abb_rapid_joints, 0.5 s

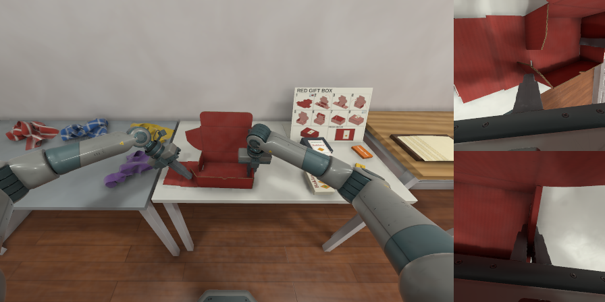R joints 58 25 -66 98 -126 98 -116, 634 -107 818, 16 0 -99, -3 -100 0, 9. L joints 68 50 -82 100 -79 60 -140, 592 171 853, -2 -56 -83, -2 -83 56, 0. Torso joints 705. Base. Head 0 43. Camera 138 2 1435, 72 0 -69, 1 -100 0
T_ROB_R: MoveAbsJ [58.3,25.1,-66.2,98.3,-126.2,97.7,-115.9], vmax, fine, tool0;
T_ROB_R: g_MoveTo 8.8;
T_ROB_L: MoveAbsJ [68.3,50.0,-81.6,99.5,-79.5,60.1,-140.2], vmax, fine, tool0;
T_ROB_L: g_MoveTo 0.0;
Set_torso [705.1];
Set_base [0.0,0.0,0.0];
Set_head [0.3,43.3];

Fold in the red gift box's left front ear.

T_ROB_R: MoveAbsJ [58.1,25.1,-66.4,97.9,-126.0,97.4,-116.6], vmax, fine, tool0;
T_ROB_R: g_MoveTo 0.3;
T_ROB_L: MoveAbsJ [70.6,42.5,-84.5,101.5,-86.2,58.5,-128.7], vmax, fine, tool0;
Set_torso [705.9];
